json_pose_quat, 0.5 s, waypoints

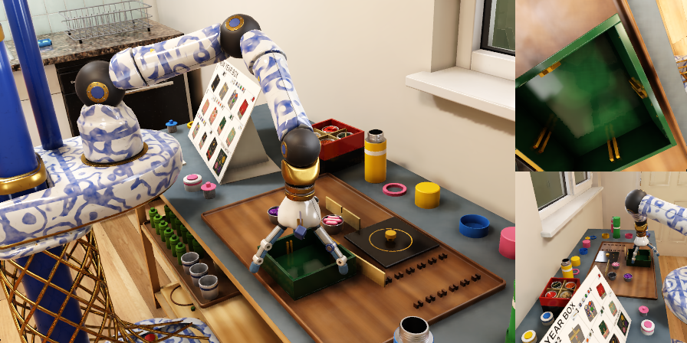R 303 -428 44, -9 0 -100, -49 87 4, 142, tips 0 -102 133, 89 51 134, -88 51 134. Base. Camera -187 -1277 725, 40 81 -43, 88 -47 -8
{"arm": {"position": [0.303, -0.428, 0.044], "rotation": [0.041, 0.252, -0.967, -0.012], "gripper": 0.142, "thumb": [0.000, -0.102, 0.133], "index": [0.089, 0.051, 0.134], "middle": [-0.088, 0.051, 0.134]}, "base": [0.000, 0.000, 0.000]}

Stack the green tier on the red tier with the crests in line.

{"arm": {"position": [0.303, -0.428, 0.038], "rotation": [0.043, 0.252, -0.967, -0.008], "thumb": [0.000, -0.101, 0.134], "index": [0.088, 0.051, 0.134]}}
